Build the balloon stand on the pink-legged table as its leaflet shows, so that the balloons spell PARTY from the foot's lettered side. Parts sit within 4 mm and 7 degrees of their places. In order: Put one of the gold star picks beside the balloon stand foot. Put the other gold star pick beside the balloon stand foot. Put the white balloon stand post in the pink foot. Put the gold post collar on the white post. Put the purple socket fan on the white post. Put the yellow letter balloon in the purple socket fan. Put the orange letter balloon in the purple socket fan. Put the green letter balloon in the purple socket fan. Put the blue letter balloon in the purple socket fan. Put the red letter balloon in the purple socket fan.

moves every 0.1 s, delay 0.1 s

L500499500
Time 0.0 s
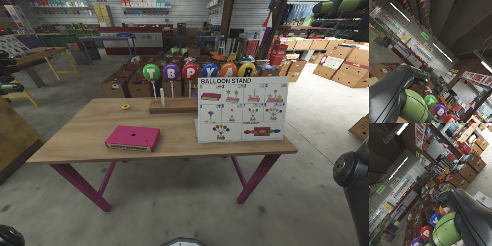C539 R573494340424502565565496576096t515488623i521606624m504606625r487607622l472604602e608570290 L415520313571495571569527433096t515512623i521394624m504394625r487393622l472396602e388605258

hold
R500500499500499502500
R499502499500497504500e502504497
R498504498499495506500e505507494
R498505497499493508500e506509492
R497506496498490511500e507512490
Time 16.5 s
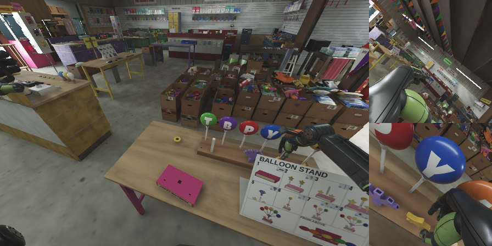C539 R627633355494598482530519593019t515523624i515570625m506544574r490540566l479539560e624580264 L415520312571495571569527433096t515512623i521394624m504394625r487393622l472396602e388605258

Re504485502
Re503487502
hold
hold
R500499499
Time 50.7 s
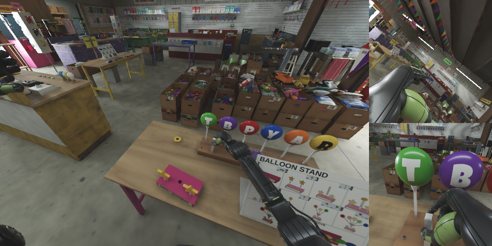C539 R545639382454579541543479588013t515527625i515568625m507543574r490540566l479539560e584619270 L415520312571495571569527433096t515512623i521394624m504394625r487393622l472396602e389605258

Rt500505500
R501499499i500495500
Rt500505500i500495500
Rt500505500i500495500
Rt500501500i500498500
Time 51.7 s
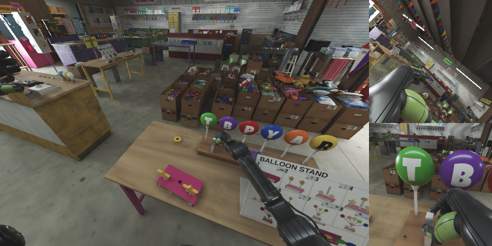C539 R544639382454579541543479588003t515534624i516560625m507543572r490540563l479539558e584620270 L415520312571495571569527433096t515512623i521394624m504394625r487393622l472396602e389605258

Rm500500497
Rm500500497r500500497l500500498
Rm500500497r500500497l500500498
hold
Rm500500497r500501497l500501498
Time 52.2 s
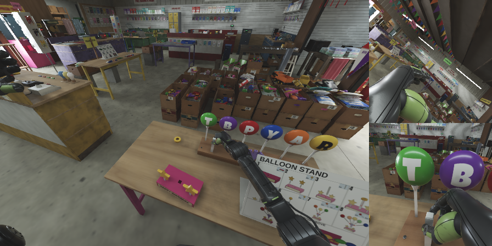C539 R544639382454579541543479588003t515534624i516560625m507544567r491540559l479540554e584620270 L415520312571495571569527433096t515512623i521394624m504394625r487393622l472396602e389605258

R502495499
R502489499m500500497l500501498
R501481499
R501472499m500501498r499501499l500501499
R496466494500501500500
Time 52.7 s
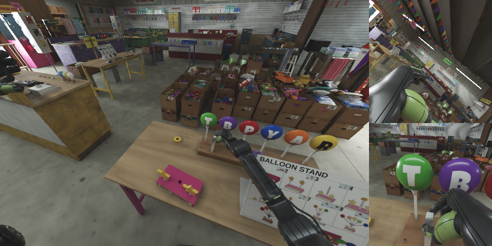C539 R545633382454579542543479588003t515534624i516560625m507544564r491541557l479541552e585619270 L415520312571495571569527433096t515512623i521394624m504394625r487393622l472396602e389605258

R486465485500503500500
R477467477500504500500r500502499
R471474471500504500500
R468481467500503500500
R466487466499503500500e481510495
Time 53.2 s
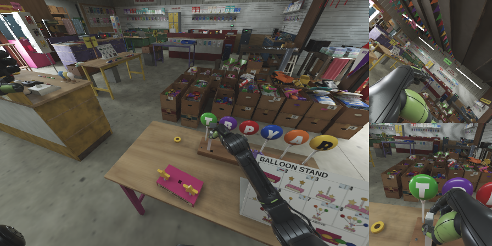C539 R534617372457579544548479585004t515534624i516560625m507545563r490543556l478542551e581620271 L415520312571495571569527433096t515512623i521394624m504394625r487393622l472396602e389605258

R466492465499503500500e482509495
R466496465500503500500e488505497
R465500465500503500500e493501500
R465504465499503500500e497498505
R466508465499503501500e494499504
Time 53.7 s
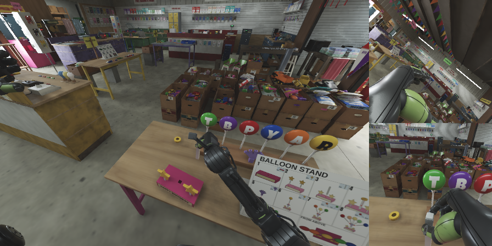C539 R516615353460579547554479582004t515534624i516560625m507545563r490543556l478542551e573624269 L416520313571495571569527433096t515512623i521394624m504394625r487393622l472396602e389605258

R467511466499503500500e484505497
R470513469499502500500e478510490
R474514473500502500500e480510488
R481514479
R489511487
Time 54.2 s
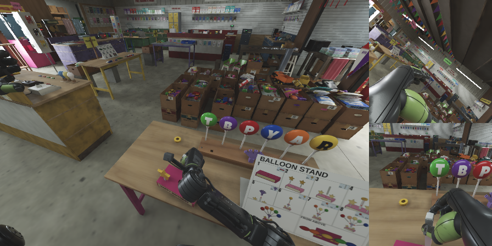C539 R500622337462579548558480579004t515534624i516560625m507545563r490543556l478542551e566626266 L416520313571495571569527433096t515512623i521394624m504394625r487393622l472396602e389605258

R495507493499500500500
hold
R500500499
hold
hold
R499501496499500501500
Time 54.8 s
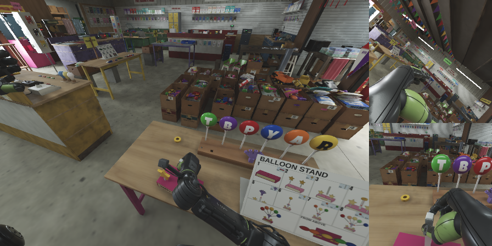C539 R497625335462579547558480579004t515534624i516560625m507545563r490543556l478542551e563628264 L416520313571495571569527433096t515512623i521394624m504394625r487393622l472396602e389605258

R496504493498500502500
R495507492498500502500t502512496
R496508493498500501500
R498507496
R500505498
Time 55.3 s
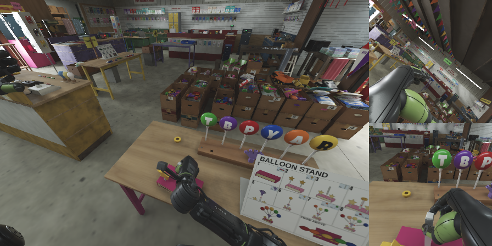C539 R495628332460580545558484580003t516534624i516560625m507545563r490543556l478542551e562629261 L416520313571495571569527433096t515512623i521394624m504394625r487393622l472396602e389605258

R501502499
hold
hold
R501500500
R502500500
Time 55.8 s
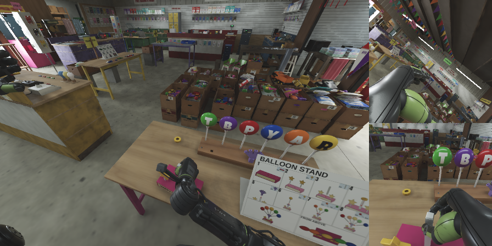C539 R495630332460580545558484580003t516534624i516560625m507545563r490543556l478542551e562629260 L416520313571495571569527433096t515512623i521394624m504394625r487393622l472396602e389605258

R503500500
R502501499
R501503500
R501504500
R502504501
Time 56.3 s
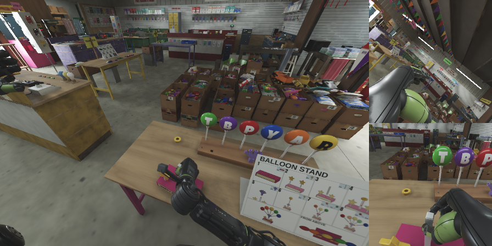C539 R495631332460580545558484580003t516534624i516560625m507545563r490543556l478542551e563629260 L416520313571495571569527433096t515512623i521394624m504394625r487393622l472396602e389605258

R502503500
R501503500
R501502499
R501502499
R501502499
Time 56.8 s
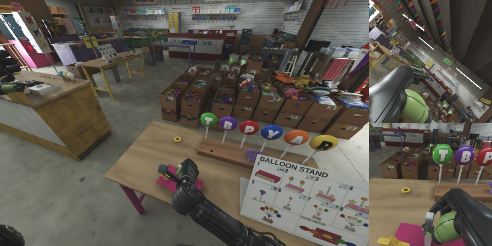C539 R495633332460580545558484580003t516534624i516561625m507545563r490543556l478542551e563630259 L416520313571495571569527433096t515512623i521394624m504394625r487393622l472396602e389605258

R500504498e502499502
R500504498501499499500e503499502
R500504499
R500505499
R499505499
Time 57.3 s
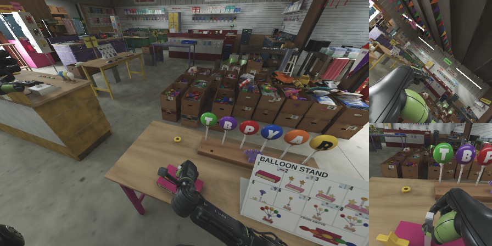C539 R495636332461580545557483580003t516534624i516561625m507545563r490543556l478542551e565630259 L416520313571495571569527433096t515512623i521394624m504394625r487393622l472396602e389605258

R500504499500499499500
R500504499
R501505499500500500500
R501505499
R501504499
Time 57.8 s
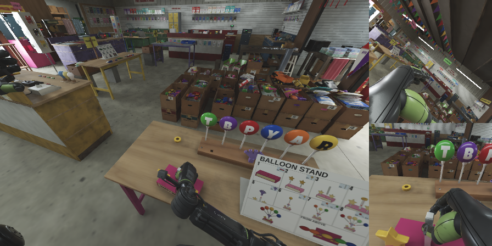C539 R495639332461581545557483581003t516534624i516561625m507545563r490543556l478542551e565630258 L416520313571495571569527433096t515512623i521394624m504394625r487393622l472396602e389604258

R501504499
R501499499
hold
hold
hold
